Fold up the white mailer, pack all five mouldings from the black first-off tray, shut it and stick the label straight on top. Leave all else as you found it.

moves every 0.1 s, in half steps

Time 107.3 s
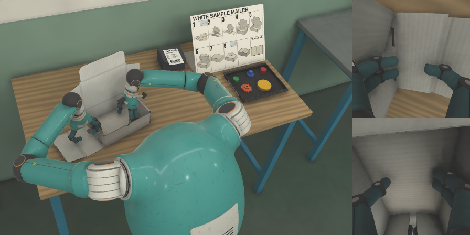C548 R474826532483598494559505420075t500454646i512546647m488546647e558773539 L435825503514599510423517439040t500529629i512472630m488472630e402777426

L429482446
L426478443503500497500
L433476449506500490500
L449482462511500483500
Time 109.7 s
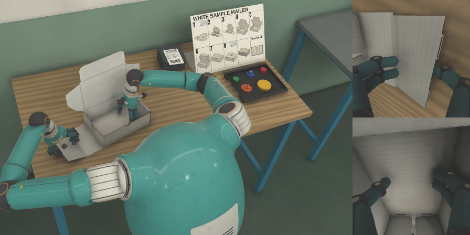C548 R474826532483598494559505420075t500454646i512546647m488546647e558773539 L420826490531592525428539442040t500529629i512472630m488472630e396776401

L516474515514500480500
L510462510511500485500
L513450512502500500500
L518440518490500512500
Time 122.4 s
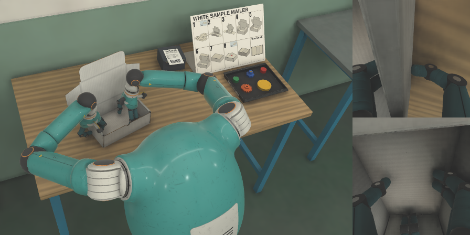C548 R474826532483598494559505420075t500454646i512545646m488546647e558773539 L440829511499599515421508439008t500507625i512482632m488483630e407777436

Li500506498m500515490
hold
L502500502
L502500502502500500500t500489492i500503499
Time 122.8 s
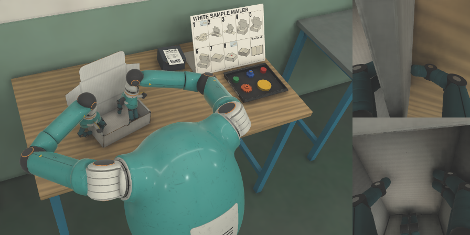C548 R474826532483598494559505420075t500454646i512545646m488546647e558773539 L440829511499599515421508439007t500507625i512482632m488483630e407777436

L502498502513500503500t500492494i500501500m500512492
Ri500500502 L502496502526500507500t500493496m500511493
L502492502535502509500t500494497i500500499m500510494
L502490502537504510500t500495497m500509494
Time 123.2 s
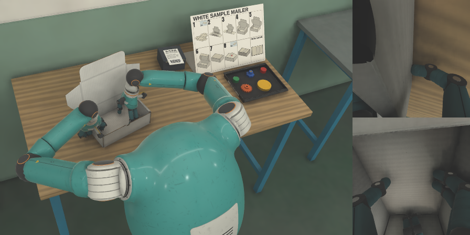C548 R474826532483598494559505420075t500454646i512546646m488546647e558773539 L440828511494594533420516442009t500508626i512481632m488483630e404779430

L503490503537506510500t500495497i500500499m500508495
L503490503537508508500e504540442
L502492502537508508500t500495497m500507496e515556437
L502496500533506511500t500495496e518554443
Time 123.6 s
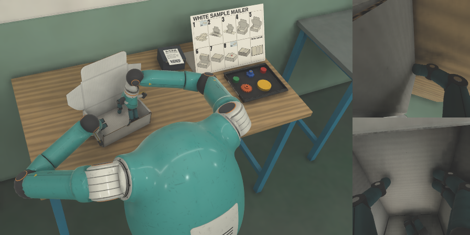C548 R474826532483598494559505420075t500454646i512545646m488546647e558773539 L440826512490582557416523451011t500510628i512481631m488483630e405787418

L502502500522504507500m500506496
Ri500501503 L500508498
Lm500505497
Lt500493496
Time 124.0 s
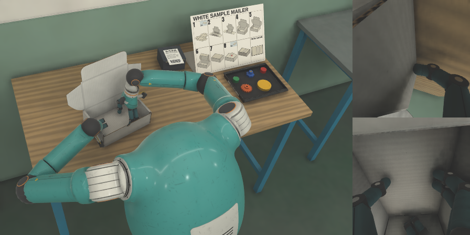C548 R474826532483598494559505420075t500454646i512546646m488546647e558773539 L440825513488579560415524452012t500511628i512481631m488484630e406790416

Lt500492495
L501510496507504503500t500487491i500504499m500509495e506516480
L499510496510504506500t500484488i500507498m500512493e511524475
L499510496511504506500t500484487e512526473
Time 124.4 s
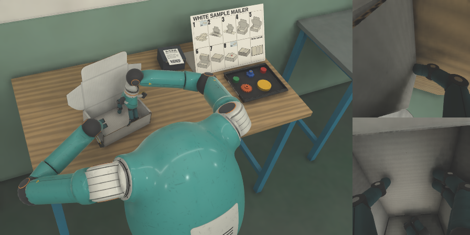C548 R474826532483598494559505420075t500454646i512545647m488546647e558773539 L440825513487578561415523452009t500511628i512484631m488486629e407792415

L499512496511504504500t500484487i500504499m500511493e512526471
L499514496511504504500t500484487i500501500e513526468
L499516496513506503500e515526466
L499516496513506503500e515526464
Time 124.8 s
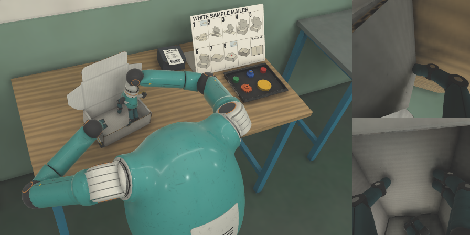C548 R474825532483598494559505420075t500454646i512546647m488546647e558773539 L440825513485577562415522452008t500510628i512485631m488486629e410796414

Ri500501502 L499518496513506503500e515526464
Lt500484486i500500501
hold
hold
